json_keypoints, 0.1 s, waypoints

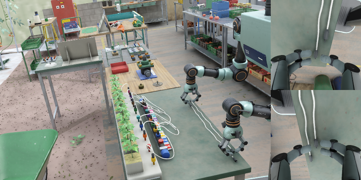R 380 -301 30, 0 -9 -100, 100 5 0, 20, tips 0 -19 129, 12 18 130, -12 18 131. L 338 265 33, -1 8 -100, -99 -12 0, 20, tips 0 19 129, 12 -18 130, -12 -18 130. Base. Camera 780 1244 843, -3 -92 -40, -99 8 -12
{"right": {"points": [379.8, -290.2, 149.3, 360.0, -302.2, 29.8, 400.3, -300.1, 29.7], "thumb": [0.0, -19.3, 129.1], "index": [11.5, 18.1, 130.4], "middle": [-11.5, 18.2, 130.6]}, "left": {"points": [339.3, 255.3, 153.0, 318.2, 262.6, 33.4, 358.0, 267.5, 33.4], "thumb": [0.0, 19.2, 129.1], "index": [11.5, -18.1, 130.4], "middle": [-11.5, -17.9, 130.4]}, "base": [0.0, 0.0, 0.000]}

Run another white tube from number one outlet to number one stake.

{"right": {"points": [380.4, -290.9, 136.5, 360.6, -302.2, 17.0, 401.2, -300.3, 17.0], "thumb": [0.0, -19.2, 129.1], "index": [11.5, 18.8, 130.7], "middle": [-11.5, 18.6, 130.7]}, "left": {"points": [338.9, 259.6, 136.4, 318.0, 266.3, 16.8, 358.0, 271.5, 16.9], "thumb": [0.0, 19.1, 129.1], "index": [11.5, -18.7, 130.5], "middle": [-11.5, -18.0, 130.3]}, "base": [0.0, -0.4, 0.000]}
